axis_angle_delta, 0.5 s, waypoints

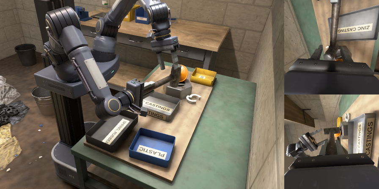R 546 -237 1053, 27 96 -7, 0 -8 -100, 25. L 570 -101 1092, 35 -11 -93, -89 25 -37, 60. Base. Camera 812 -927 1501, -34 77 -55, 90 43 4

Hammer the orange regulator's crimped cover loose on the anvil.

right position: 0.0 0.1 0.4; rotation: 0.96 -0.28 0.03 3.7; gripper: 0.0
left position: -2.5 4.4 4.2; rotation: -0.55 0.14 0.82 21.1; gripper: 9.8
base: 0.0 0.0 0.0
